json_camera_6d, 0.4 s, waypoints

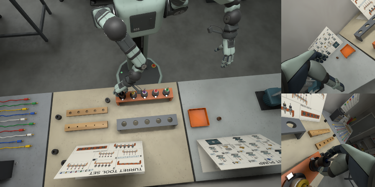R -117 0 997, 0 34 94, -95 30 -11, 37, tips 13 15 104, 20 64 105, 5 65 106, -8 34 52. L 417 -188 844, 0 34 94, -23 -92 33, 81, tips 13 10 103, 18 -89 104, 3 -89 105, -11 -90 102. Base. Camera 1087, 0 -34 -94
{"right": {"position": [-0.117, 0.000, 0.997], "rotation": [0.316, 0.894, -0.318, -0.949, 0.298, -0.107], "gripper": 0.037, "thumb": [0.013, 0.015, 0.104], "index": [0.020, 0.064, 0.105], "middle": [0.005, 0.065, 0.106], "ring": [-0.008, 0.034, 0.052]}, "left": {"position": [0.417, -0.188, 0.844], "rotation": [-0.974, 0.214, -0.075, -0.227, -0.917, 0.328], "gripper": 0.081, "thumb": [0.013, 0.010, 0.103], "index": [0.018, -0.089, 0.104], "middle": [0.003, -0.089, 0.105], "ring": [-0.011, -0.090, 0.102]}, "base": [0.000, 0.000, 0.000]}

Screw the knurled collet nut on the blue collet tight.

{"right": {"position": [-0.117, 0.000, 0.997], "rotation": [0.923, 0.364, -0.128, -0.386, 0.869, -0.310], "gripper": 0.037, "thumb": [0.013, 0.015, 0.104], "index": [0.020, 0.063, 0.105], "middle": [0.005, 0.064, 0.105], "ring": [-0.008, 0.034, 0.055]}, "left": {"position": [0.417, -0.187, 0.844], "rotation": [-0.974, 0.214, -0.074, -0.227, -0.917, 0.328], "gripper": 0.081, "thumb": [0.013, 0.010, 0.103], "index": [0.018, -0.089, 0.104], "middle": [0.003, -0.089, 0.105], "ring": [-0.011, -0.090, 0.102]}, "base": [0.000, 0.000, 0.000]}
